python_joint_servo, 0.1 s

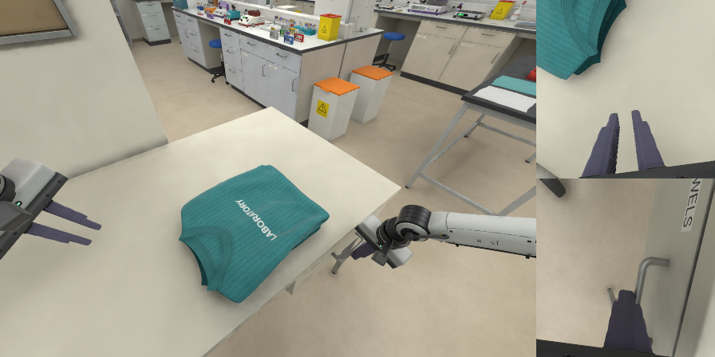R joints 73 56 -113 99 -113 43 -74, 437 -279 733, 17 13 -98, 77 59 21, 0. L joints 88 91 -82 135 -96 83 -61, 361 359 1002, 26 0 -97, -93 26 -25, 20. Torso joints 402. Base. Head 0 46. Camera 150 0 1372, 70 0 -72, 0 -100 0
right.servo_j([1.266, 0.982, -1.979, 1.733, -1.968, 0.753, -1.288])
right.gripper.move(0.000)
left.servo_j([1.539, 1.591, -1.438, 2.348, -1.679, 1.449, -1.070])
left.gripper.move(0.020)
torso.move(0.402)
base.move(0.000, 0.000, 0.000)
head.move(0.000, 0.801)

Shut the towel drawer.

right.servo_j([1.266, 1.015, -1.979, 1.764, -1.989, 0.743, -1.283])
left.servo_j([1.539, 1.593, -1.437, 2.350, -1.678, 1.450, -1.070])
base.move(0.000, 0.000, 0.001)
